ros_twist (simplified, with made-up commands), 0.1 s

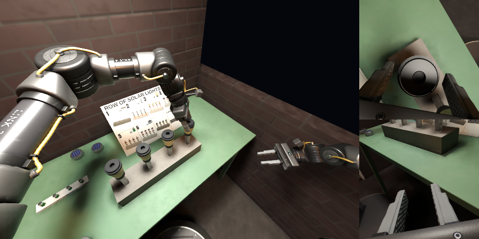R 426 -399 98, 7 95 -32, 100 -4 8, 35. L 542 -50 231, -4 -34 -94, -99 15 -1, 72. Base. Camera 132 -2 666, 70 -1 -71, -2 -100 0

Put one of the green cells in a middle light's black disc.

right_twist: {linear: {x: 0.000, y: 0.000, z: 0.000}, angular: {x: 0.00, y: 0.00, z: 0.00}}
right_gripper: {position: 0.035}
left_twist: {linear: {x: 0.002, y: 0.059, z: 0.090}, angular: {x: 0.09, y: 0.00, z: -0.09}}
left_gripper: {position: 0.072}
cmd_vel: {linear: {x: 0.000, y: 0.000}, angular: {z: 0.00}}
